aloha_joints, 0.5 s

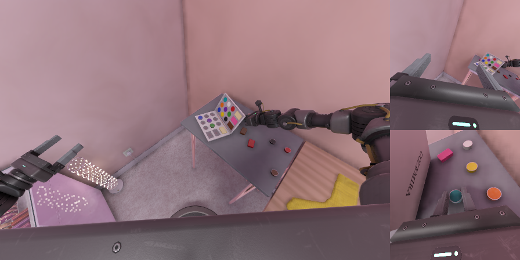R joints 77 49 -120 82 0 -3 -91, 673 -330 38, 65 41 -64, 53 -85 0, 30. L joints -27 30 56 132 -54 9 -116, 391 435 255, 91 -41 -7, -40 -91 9, 110. Torso joints 740. Camera 125 -4 648, 61 -3 -79, -6 -100 0
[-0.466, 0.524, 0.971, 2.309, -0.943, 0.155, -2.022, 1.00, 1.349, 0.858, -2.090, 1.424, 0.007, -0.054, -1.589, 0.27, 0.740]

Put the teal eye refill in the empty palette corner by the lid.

[-0.466, 0.524, 0.971, 2.307, -0.943, 0.157, -2.023, 1.00, 1.542, 0.888, -2.072, 1.391, -0.173, 0.004, -1.480, 0.18, 0.740]
